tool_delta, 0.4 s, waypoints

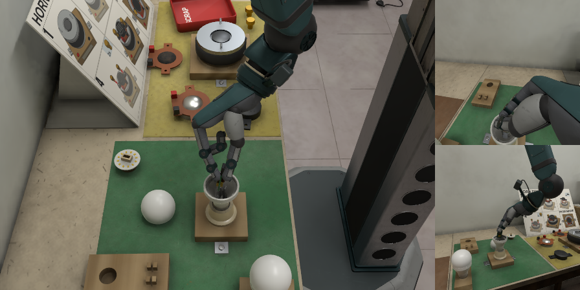R 4 596 438, 6 75 -65, -98 18 11, 0, tips 18 37 125, 17 52 125, 6 45 63. Camera 736, 0 77 64, 100 0 0

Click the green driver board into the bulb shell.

R498502504508489514500t502513496i502487495m500500499
